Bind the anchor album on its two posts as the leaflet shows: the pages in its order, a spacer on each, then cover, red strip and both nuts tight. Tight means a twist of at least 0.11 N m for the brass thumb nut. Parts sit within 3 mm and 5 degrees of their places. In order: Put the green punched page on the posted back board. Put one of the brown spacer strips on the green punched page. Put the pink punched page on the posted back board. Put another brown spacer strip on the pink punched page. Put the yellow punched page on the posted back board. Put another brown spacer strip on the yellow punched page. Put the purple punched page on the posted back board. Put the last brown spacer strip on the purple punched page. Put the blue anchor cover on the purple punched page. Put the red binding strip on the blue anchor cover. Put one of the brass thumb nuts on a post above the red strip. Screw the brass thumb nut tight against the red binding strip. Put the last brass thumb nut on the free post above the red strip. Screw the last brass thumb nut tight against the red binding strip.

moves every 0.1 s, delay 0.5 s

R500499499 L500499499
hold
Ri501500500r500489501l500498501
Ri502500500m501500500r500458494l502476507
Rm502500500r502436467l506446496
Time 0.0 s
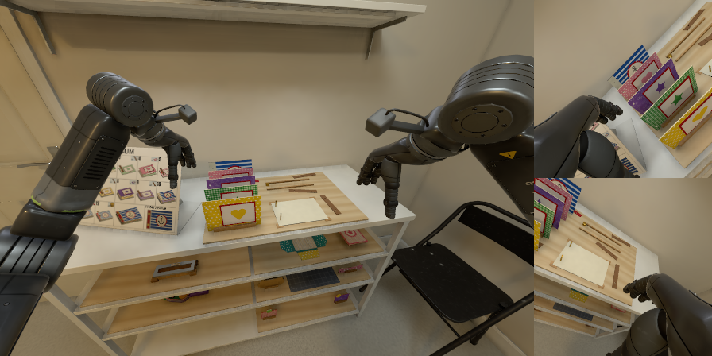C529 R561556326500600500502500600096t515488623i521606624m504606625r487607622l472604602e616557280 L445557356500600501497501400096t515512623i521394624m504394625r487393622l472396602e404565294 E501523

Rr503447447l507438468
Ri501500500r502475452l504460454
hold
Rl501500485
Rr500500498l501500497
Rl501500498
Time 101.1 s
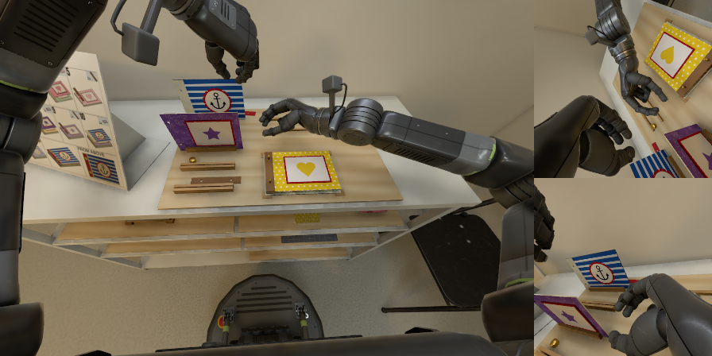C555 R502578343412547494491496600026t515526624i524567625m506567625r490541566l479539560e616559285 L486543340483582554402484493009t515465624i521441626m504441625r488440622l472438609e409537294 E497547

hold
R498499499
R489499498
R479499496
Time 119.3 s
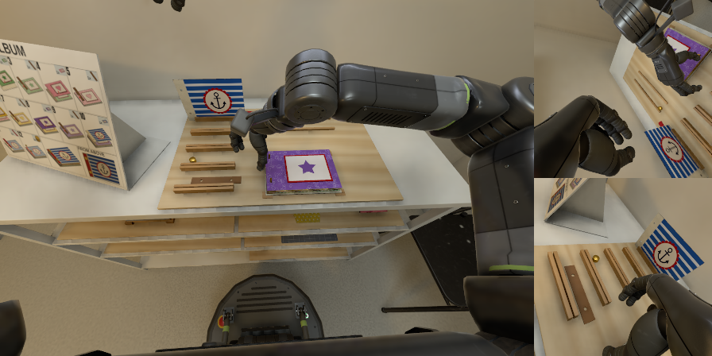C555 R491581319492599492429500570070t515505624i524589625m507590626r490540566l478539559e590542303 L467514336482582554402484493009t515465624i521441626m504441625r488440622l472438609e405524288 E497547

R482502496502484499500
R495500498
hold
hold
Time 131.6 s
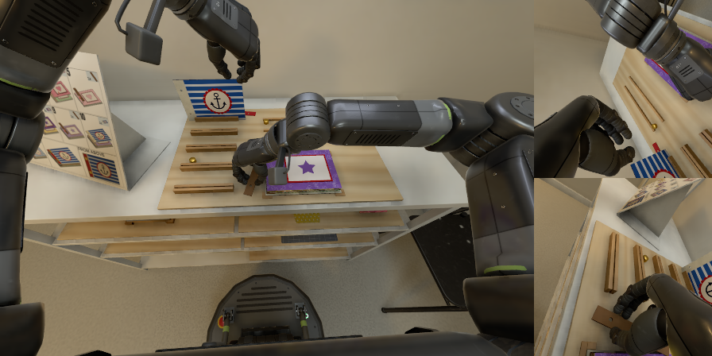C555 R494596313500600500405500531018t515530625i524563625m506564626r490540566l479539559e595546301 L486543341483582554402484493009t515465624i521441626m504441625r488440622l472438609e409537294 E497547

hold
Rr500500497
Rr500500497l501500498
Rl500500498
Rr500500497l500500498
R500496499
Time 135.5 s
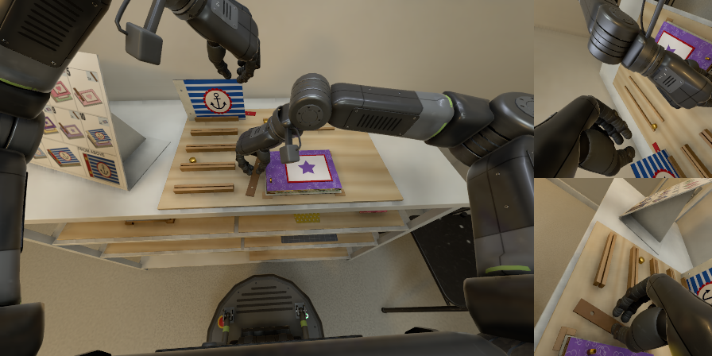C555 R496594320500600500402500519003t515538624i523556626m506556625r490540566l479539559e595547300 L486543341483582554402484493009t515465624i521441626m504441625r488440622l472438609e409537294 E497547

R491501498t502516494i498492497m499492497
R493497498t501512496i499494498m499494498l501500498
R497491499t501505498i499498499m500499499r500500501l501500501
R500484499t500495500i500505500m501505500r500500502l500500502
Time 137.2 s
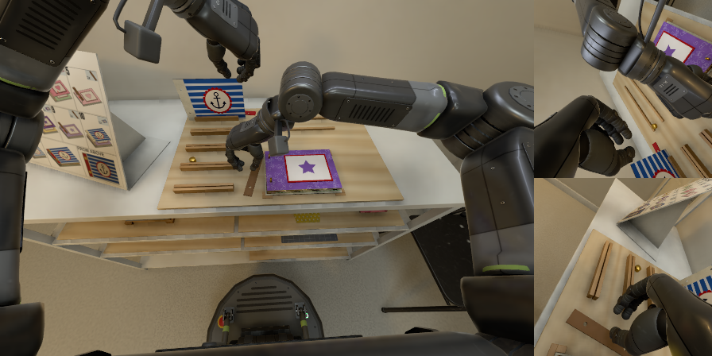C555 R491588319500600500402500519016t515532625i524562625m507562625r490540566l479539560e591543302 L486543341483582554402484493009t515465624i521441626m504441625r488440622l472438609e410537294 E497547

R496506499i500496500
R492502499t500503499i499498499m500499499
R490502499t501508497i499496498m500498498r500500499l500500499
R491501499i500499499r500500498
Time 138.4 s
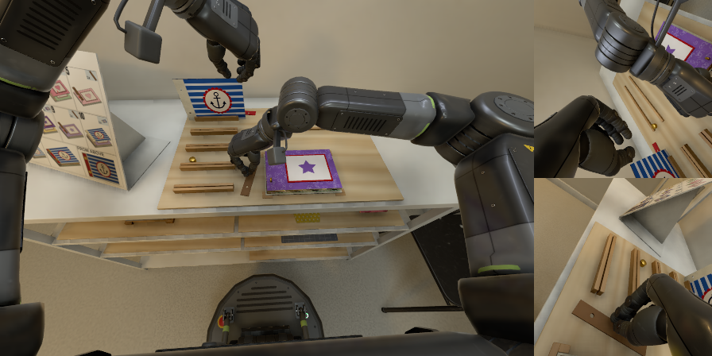C555 R491593320501600500402501520000t514541625i523549625m506552625r490540565l479539559e591547303 L486543341483582554402484493009t515465624i521441626m504441625r488440622l472438609e410537294 E497547

hold
R503506498
R505513498
R504516498
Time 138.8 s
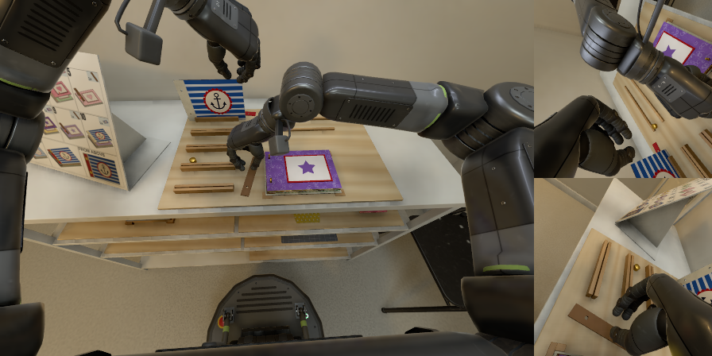C555 R492588320500600500402500520015t515531624i524559625m506563626r490540566l478539560e591543303 L487543341483582554402484493009t515465624i521441626m504441625r488440622l472438609e409537294 E497547

R502514499
R501512499
R501509499
R500504499
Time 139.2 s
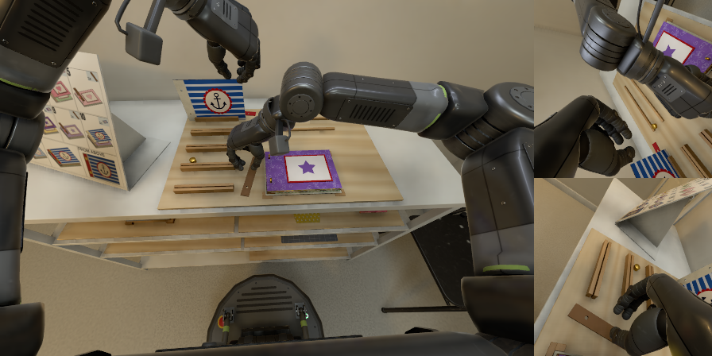C555 R492589320500600500402500520017t515531624i523562626m506563625r490540566l478539560e591544302 L486543341483582554402484493009t515465624i521441626m504441625r488440622l472438609e410537294 E497547

hold
Rt500503500m500497500
Rt500506500m500495500
hold
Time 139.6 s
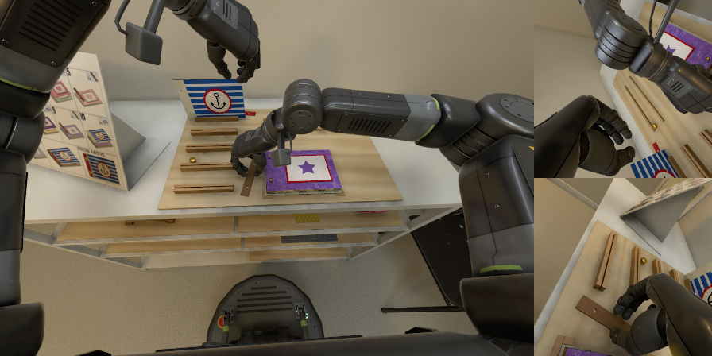C555 R493596320501600500402501520017t515531624i523562626m506563625r490540566l478539560e593547302 L486543341483582554402484493009t515465624i521441626m504441625r488440622l472438609e409537294 E497547

Rt500502500i500499500m500499500
Rt500506498i500497499m500498499r500500499l501500499
Rt501508497i500496499m500497498r500500497l501500497
hold
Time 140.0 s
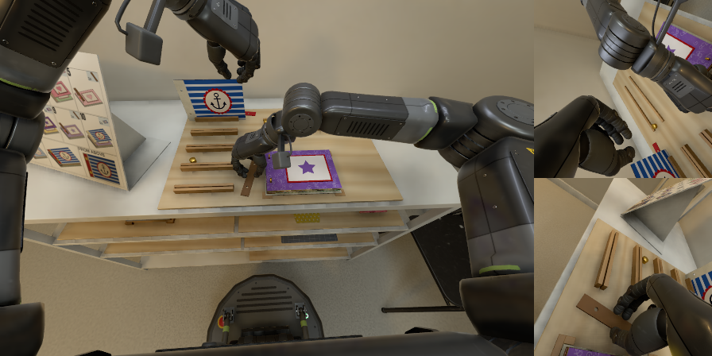C555 R493596320500600500402500520016t515531625i523562626m506562625r490540566l478539560e593548302 L486543341483582554402484493009t515465624i521441626m504441625r488440622l472438609e409537294 E497547

Rr500500497
R501497499r500500497l500500498
R501490499l500500498
R500481499r500500497l500500498
R499473499l500501498
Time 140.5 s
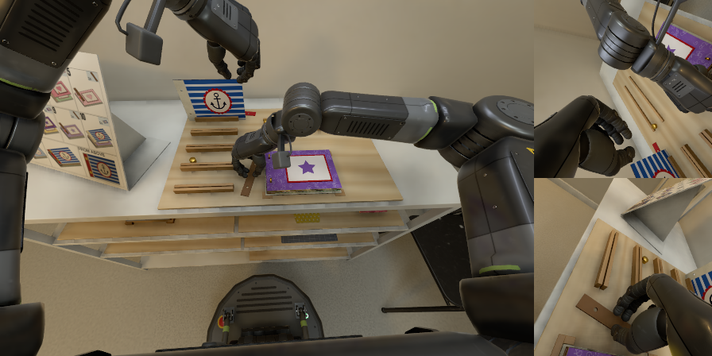C555 R493596320500600500402500520009t515536624i524559625m506560625r490540563l479539557e593548302 L486543341483582554402484493009t515465624i521441626m504441625r488440622l472438609e409537294 E497547

R499475498r500501498l500501498
R499486498
Rl500501498
Rr499501499
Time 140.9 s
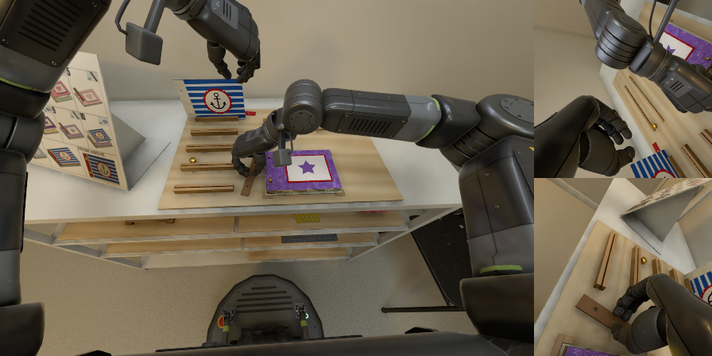C555 R493594320500600500402500520008t515536623i523558625m506560625r490540561l479539555e593547302 L486543341483582554402484493009t515465624i521441626m504441625r488440622l472438609e409537294 E497547

hold
R501498499500499500500
R506492500501496500500r500501499
R511487501501493500500
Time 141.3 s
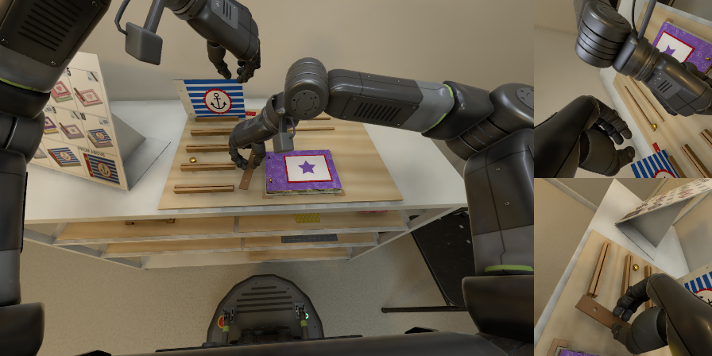C555 R493587320500600500402500520007t516537623i523558625m506560625r490541559l478541553e592543302 L487543341483582554402484493009t515465624i521441626m504441625r488440622l472438609e410537294 E497547

R517487502500490500500
R521492502500489500500e514500493
R524497503500489500500
R523501503500490499500
R516505502500493499500
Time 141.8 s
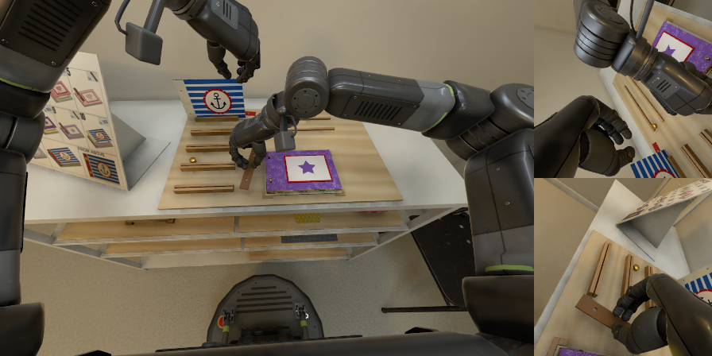C555 R494586320501600500402500518007t516537623i523558625m506560625r490542558l478541552e593543302 L486543341483582554402484493009t515465624i521441626m504441625r488440622l472438609e410537294 E497547

R509508501500496499500
R503506499
R501502499
hold
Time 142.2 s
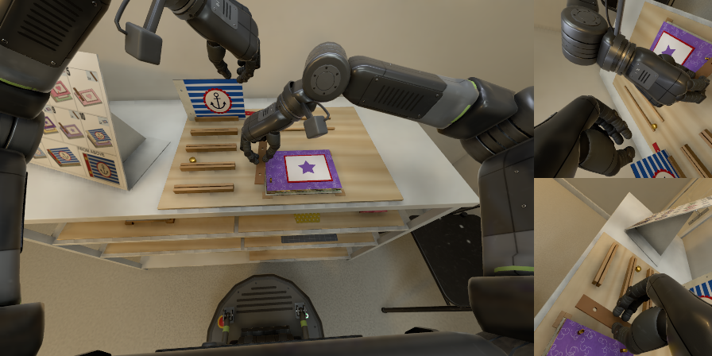C555 R502582321500600501400500504007t516537623i523558625m506560625r490542557l478541552e598543299 L486543341483582554402484493009t515465624i521441626m504441625r488440622l472438609e409537294 E497547

hold
Ri500499500m500499500
Rt499496502i500499501m500500501r500498509l501498508
Rt499498502i500497501m500498501
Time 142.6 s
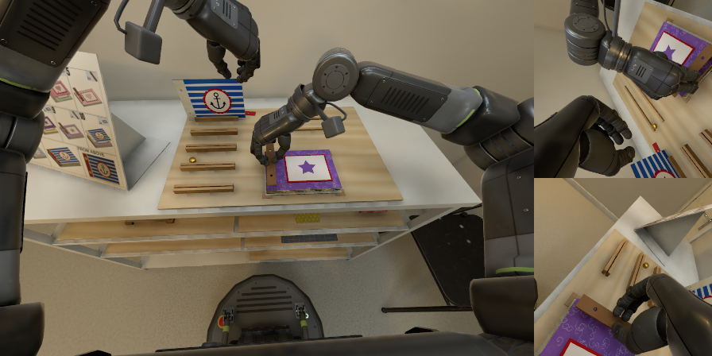C555 R506585322501600501400501496007t516537623i523558625m506560625r490542557l478541552e601546297 L486543341483582554402484493009t515465624i521441626m504441625r488440622l472438609e409537294 E497547

Rt499499502i500497501m500497501
Rt500503501i500494500m500496501l500500502
R499499499500500501500t500505500i500494499m500495500
R499497500499499502500t500503500i500497500m500499500
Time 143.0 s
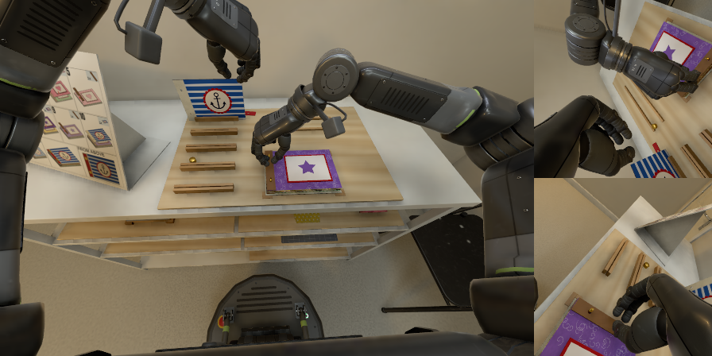C555 R507585322501600501400501496003t516540622i523558625m506557624r490542557l478541552e601546297 L486543341483582554402484493009t515465624i521441626m504441625r488440622l472438609e409537294 E497547

R499495500498499503500t500506498i499496499m500497499r500500499l500500499
R499494501497499505500t500508497i499496498m500496498r500500497l500500497
R498496501496499507500i499495498l501500497
R498498502495498507500r500500497
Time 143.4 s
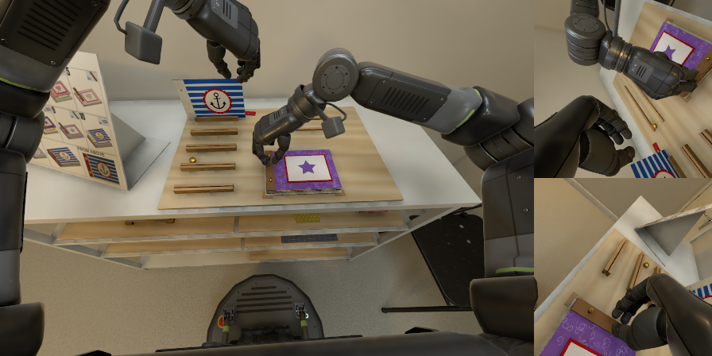C555 R507585322501600501400501496002t515538625i524555626m506555625r490540566l479539560e601546297 L486543341483582554402484493009t515465624i521441626m504441625r488440622l472438609e409537294 E497547

R499498502495498506500t501506498r500500497l501501497
R499500500497499504500
R499502499r500500497
R499503499r500501497l500500498
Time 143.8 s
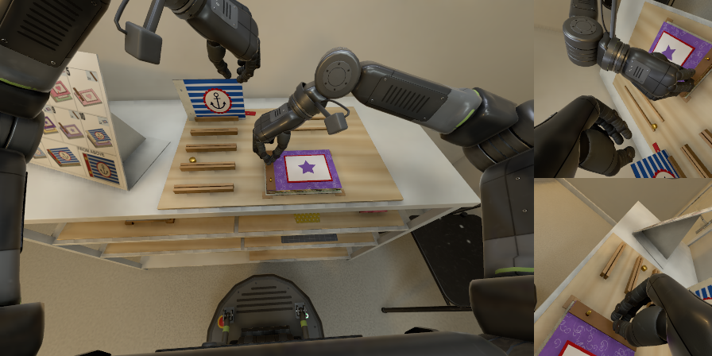C555 R506584322497600498400497495000t515542624i523551625m506552625r490540565l479539559e601547297 L486543341483582554402484493009t515465624i521441626m504441625r488440622l472438609e409537294 E497547

R500503499l500501498
hold
R500500499r500501499l500501499
Rr500501499
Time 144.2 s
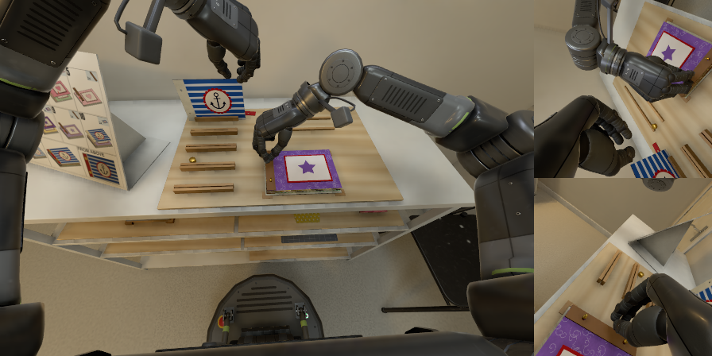C555 R505584323489599492401488494000t515543624i524551625m506551625r490540561l479540555e602551297 L486543341483582554402484493009t515465624i521441626m504441625r488440622l472438609e409537294 E497547

hold
hold
R500490500500501500500t501505498i499497499m500498499
R501476502499503500500t501506498
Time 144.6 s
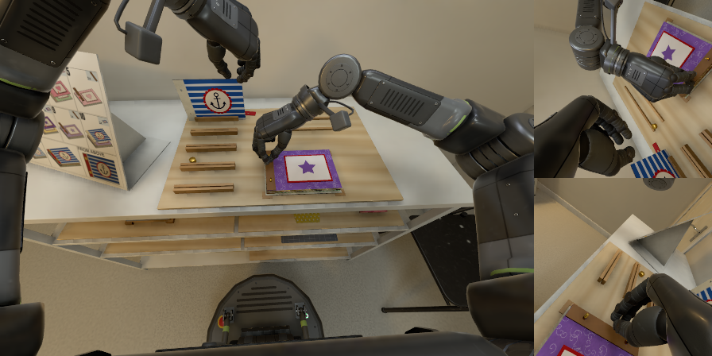C555 R505585323488599492401488494000t515543624i524551625m506551625r490541558l479541553e602552297 L486543341483582554402484493009t515465624i521441626m504441625r488440622l472438609e409537294 E497547

R504472511497513502500t501504498i499498499m500499499r500500501l500500501e505485497
R510479523495526504500t500502500i500500499r500500503l501498502e514488491
R515489532494535506500t500494500i501506500m500506500r500499504l501498506e520492486
R516494533494537507500t500492501i501509501m500507501r500497504l500499504e520494485
R514497534493537507500i500507501m500507501r500497504l500500503
R512498534492537507500t500493500i499506500m500506500r500499503l500500502
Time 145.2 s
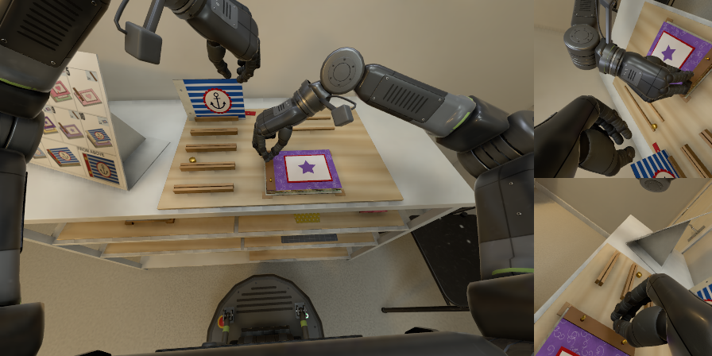C555 R505581323488599492401488496000t515543624i524551625m507551625r490542558l479541552e602550297 L486543341483582554402484493009t515465624i521441626m504441625r488440622l472438609e409537294 E497547

R509499536490536510500t500495500i499504500m500505500
R505500539489534513500t500495500i500504500m500504500l500500502
R499501542486530518500i500504500m500504500r500501501l500500501e494505505
R493503542485526523500t500495500i500505500m500505500r500501501
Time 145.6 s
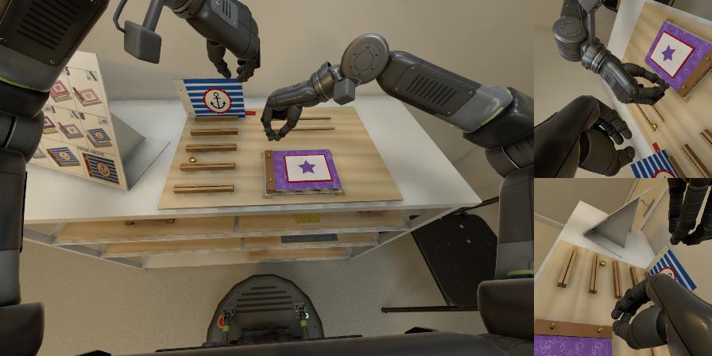C555 R510575334477597491409482538002t515539624i524556625m507556625r490541562l479539557e608546292 L486543341483582554402484493009t515465624i521441626m504441625r488440622l472438609e409537294 E497547

R486505542484522527500
R480506541484518530500
R476507540484514532500
R475509539485513533500
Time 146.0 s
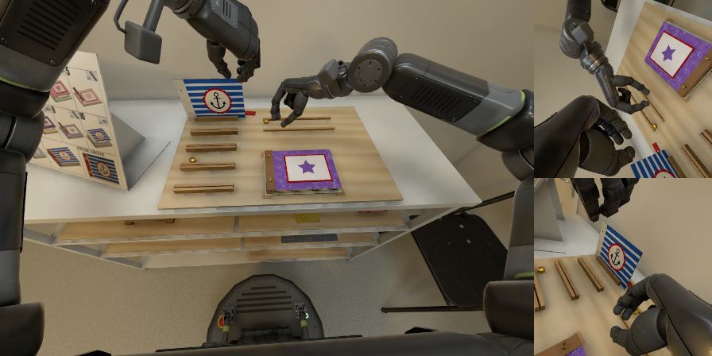C555 R513575349460591494443480580016t515532624i523562626m507562625r490539565l479539559e611545290 L486543341483582554402484493009t515465624i521441626m504441625r488440622l472438609e409537294 E497547

R474509531488511527500
R472505518492508518500e474516511
R477501507497504509500e482503509
R487500501e491500505
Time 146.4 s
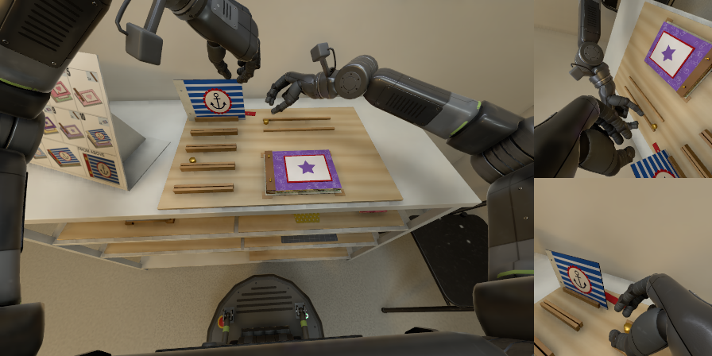C555 R507576367428569492477487596025t515527624i523567626m507567625r490540566l479539559e605553295 L486543341482582554402484493009t515465624i521441626m504441625r488440622l472438609e409537294 E497547

hold
R500498498500500500500
hold
R497498499
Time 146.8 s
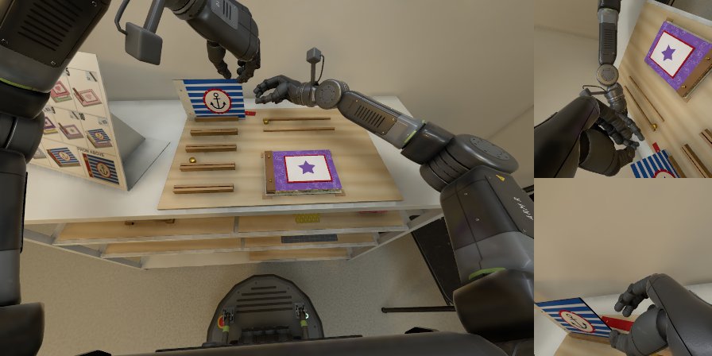C555 R496578379407537495494499600025t515527624i523567626m507567625r490540566l479539559e594564299 L486543341482582554402484493009t515465624i521441626m504441625r488440622l472438609e409537294 E497547

R488498500
R478499500
R474499500
R474499500
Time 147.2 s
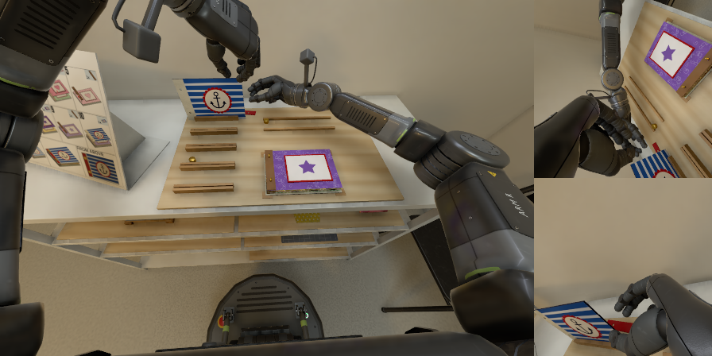C555 R493578380406534496496500600025t515527624i523567626m507567625r490540566l479539559e592564300 L486543340483582554402484493009t515465624i521441626m504441625r488440622l472438609e409537294 E497547

R476498499
R479498497
R487498497
hold
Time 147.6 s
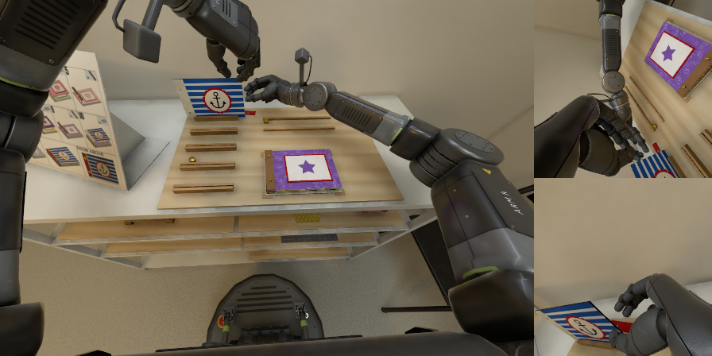C555 R488578380406534496495500600025t515527624i523567626m507567625r490540566l479539559e589563302 L487543340483582554402484493009t515465624i521441626m504441625r488440622l472438609e409537294 E497547

hold
hold
Rt500504500i500495500m500497500
Rt500505500i500494500m500495500
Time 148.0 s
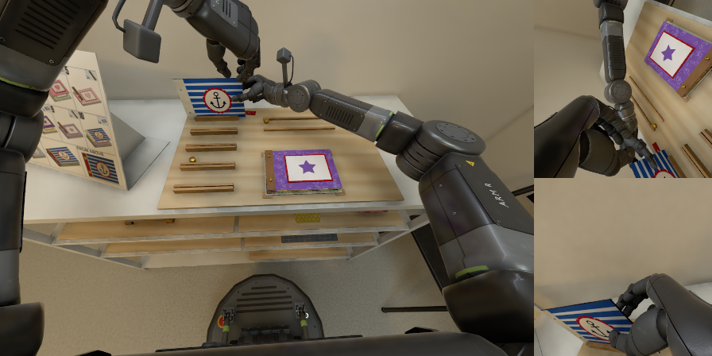C555 R478578380406534496495500600025t515527624i523567626m507567625r490540566l479539559e582560305 L487543340483582554402484493009t515465624i521441626m504441625r488440622l472438609e410537294 E497547

Rt500505500i500494500
Rt500504500i500493500m500495500
Rt500504500i500494500m500495500
Rt500504500i500493499m500495500
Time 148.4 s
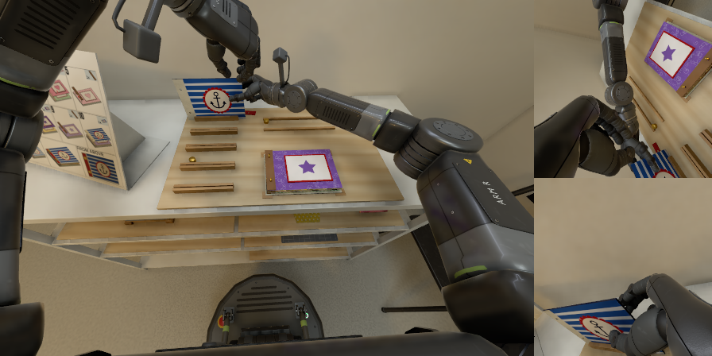C555 R477578380406534496496500600025t515527624i523567626m507567625r490540566l479539559e581560305 L487543340483582554402484493009t515465624i521441626m504441625r488440622l472438609e410537294 E497547

Rt500504500i500493499m500495500
Rt500504500i500494500m500495500
Rt500504500m500495500
Rt500501500i500499500m500495500
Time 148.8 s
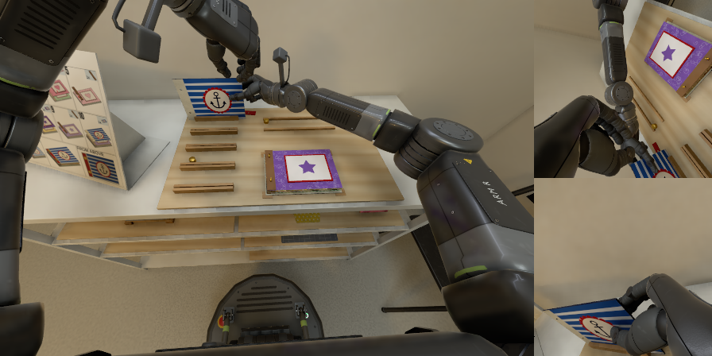C555 R477578380406534496496500600013t515532624i524559626m507561625r490540566l479539559e581560305 L487543340483582554402484493009t515465624i521441626m504441625r488440622l472438609e410537294 E497547

Rt501509497i498494498m499496498
Rt502523490i497488494m499491494r500500497l500500498
Rt505536480i495484491m498486490l501500497
Rt505537480i495482490
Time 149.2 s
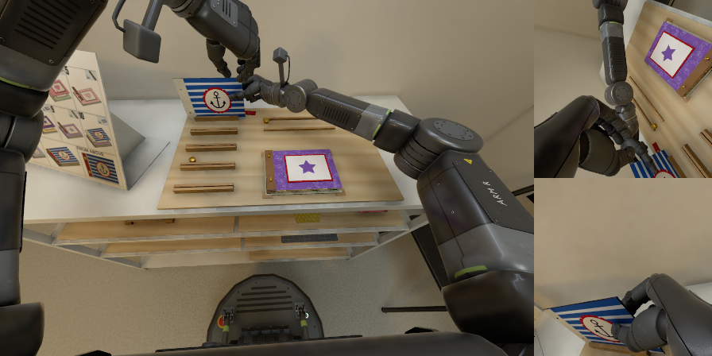C555 R477578380406534496496500600002t515536625i524552626m507555625r490540566l479539559e581560305 L487543340483582554402484493009t515465624i521441626m504441625r488440622l472438609e410537294 E497547

Ri493481491m498486492r500500497l501501497
Ri493481491
Ri494480490r499500497l500500498
Rr499500497l500500498
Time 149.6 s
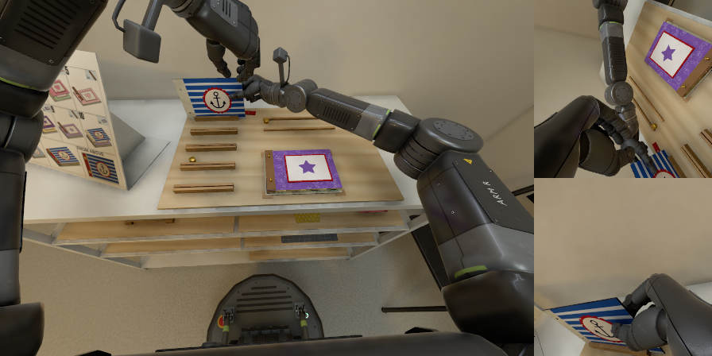C555 R477578380406534496496500600000t515538624i524550626m506551624r490540564l479539559e581560305 L487543340483582554402484493009t515465624i521441626m504441625r488440622l472438609e410537294 E497547

hold
Rr500501497l500501498
R500491498e499493501
R500479498e500485501
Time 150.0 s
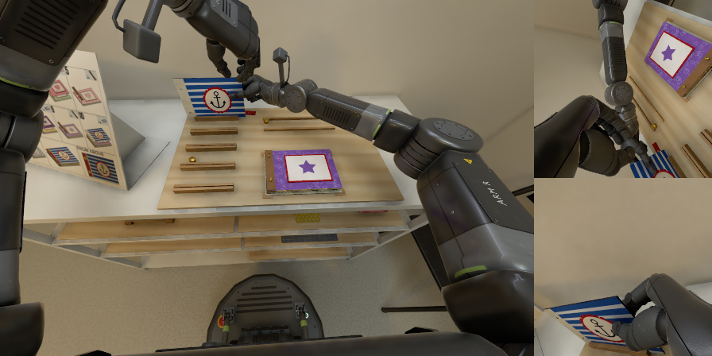C555 R477578380406534496496500600000t515539624i524551626m506551624r490540561l479540555e581560305 L487543340483582554402484493009t515465624i521441626m504441625r488440622l472438609e410537294 E497547

R511472499497500500500r500501499l500501498
R528474499492500499500
R546483502487500499500
R558489504484500500500r500501499
R563497505482500500500
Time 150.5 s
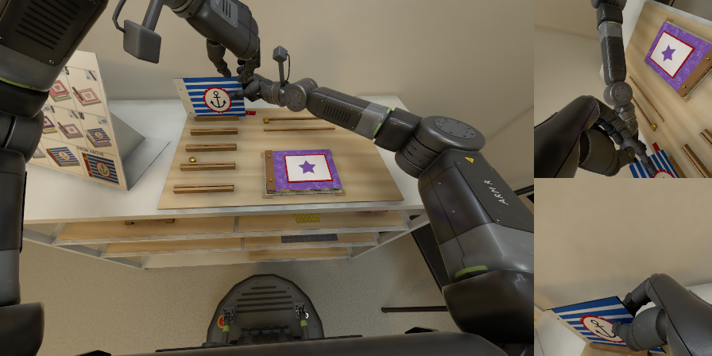C555 R477576380406534496496500600000t515539624i523551626m506550624r490541557l478541552e581559305 L487543341483582554402484493009t515465624i521441626m504441625r488440622l472438609e410537294 E497547

R563499505482499499500e520499491
R561501502481499499500e517495492
R559501497480500498500e516493492
R550504485477501497500e518490490
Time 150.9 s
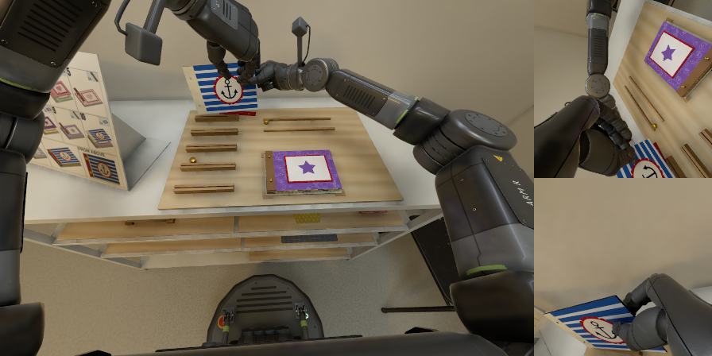C555 R490568381407535492496513599000t515539624i523550625m506551624r490542556l478542551e588555304 L487543341483582554402484493009t515465624i521441626m504441625r488440622l472438609e410537294 E497547

R537505471475503495500
R523506458473503494500
R516507451473503493500
R513508450473503492500
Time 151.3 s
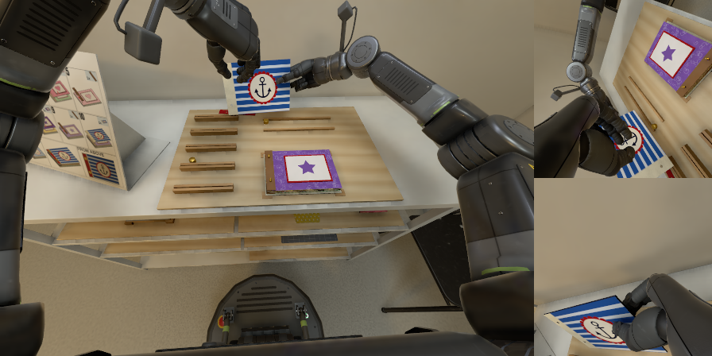C555 R516568382407532483496538592000t515539624i523550625m506551624r490542556l478542551e597555299 L486543341483582554402484493009t515465624i521441626m504441625r488440622l472438609e409537294 E497547

R513508449472504492500
R513508449472504493500e517491484
R513510447472504493500e516492484
R513510449473503492500
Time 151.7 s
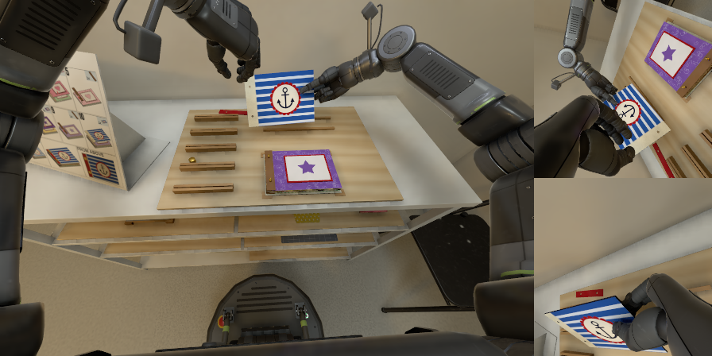C555 R530570369408530476503568573000t515539624i523550625m506551624r490542556l478542551e607550293 L486543341483582554402484493009t515465624i521441626m504441625r488440622l472438609e409537294 E497547

R514509449473503492500
R512511457477502494500m498487493r499501500
R508515468483502495500
R504513481489501497500
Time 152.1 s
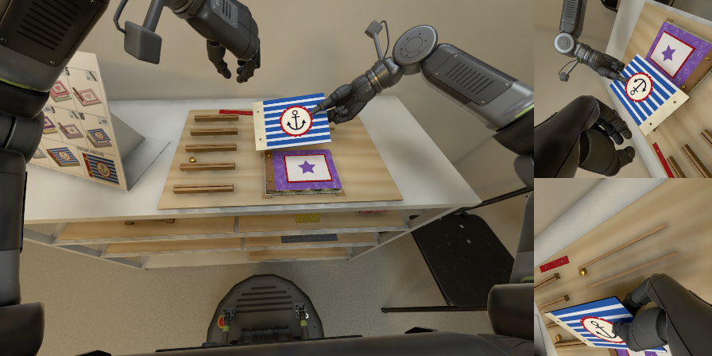C555 R536573349409528470514590541000t515539624i523550625m506551624r490542556l478542551e615547286 L486543341483582554402484493009t515465624i521441626m504441625r488440622l472438609e409537294 E497547

R501506491
hold
hold
hold
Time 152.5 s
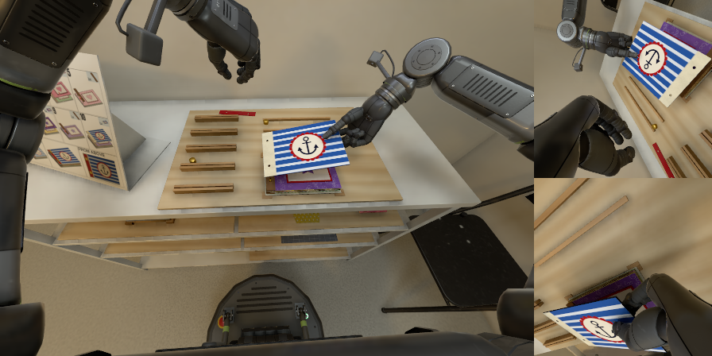C555 R542577330410525465524597508000t515539624i523550625m508551624r490543556l478542551e621546280 L486543341482582554402484493009t515465624i521441626m504441625r488440622l472438609e409537294 E497547

hold
Rm496486491
R498499500
hold
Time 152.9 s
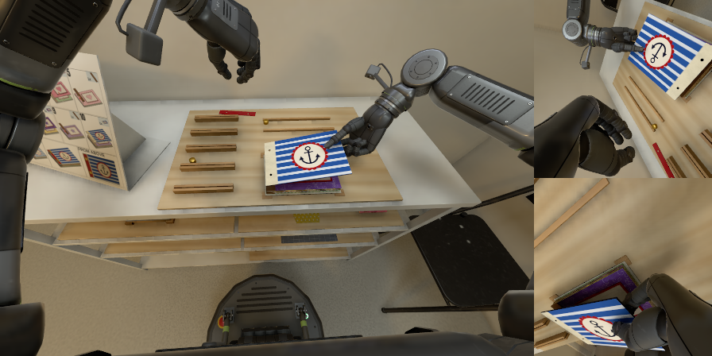C555 R542580327410524464526597501000t515539624i523550625m509551624r489543556l478542551e623547278 L486543341482582554402484493009t515465624i521441626m504441625r488440622l472438609e409537294 E497547

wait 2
R499498498m498487492
R498498497
R498498496
hold
